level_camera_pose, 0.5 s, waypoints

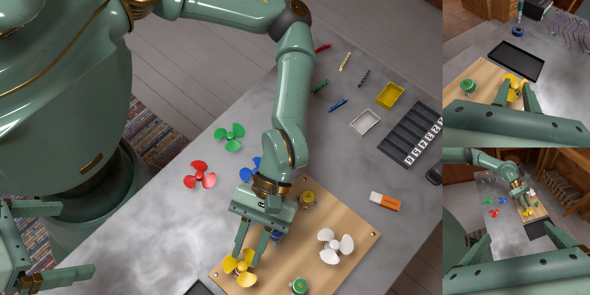R -217 627 179, 69 67 28, 55 -23 -80, 110. L 39 846 212, -31 61 -73, -92 1 40, 27. Camera 935, -1 89 45, 100 1 0
R446657295569567528555477420110 L510712303469561427408501540027

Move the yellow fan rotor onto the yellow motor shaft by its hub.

L508716300469561427408500539027
